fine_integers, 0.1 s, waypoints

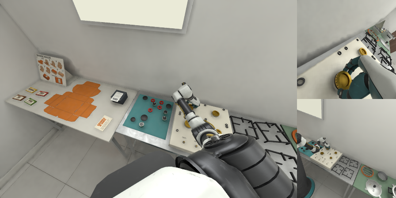R 360 -579 88, 0 0 -100, -47 -88 0, 43, tips 15 16 124, 24 74 125, 6 73 125, -10 43 56, -22 41 51. Base. Head -26 49. Camera 61 -40 760, 59 -28 -75, -44 -90 0
35968,-57930,8830,30490,-7554,49,4281,1494,1610,12435,2366,7432,12543,586,7349,12536,-1021,4325,5569,-2211,4149,5061,0,0,0,-4506,8511

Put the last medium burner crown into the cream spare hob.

35980,-57893,8499,30469,-7615,73,2792,1685,3922,11948,2299,6204,12254,556,6156,12145,-1044,4261,5586,-2159,4149,5105,0,-93,12,-4436,8506
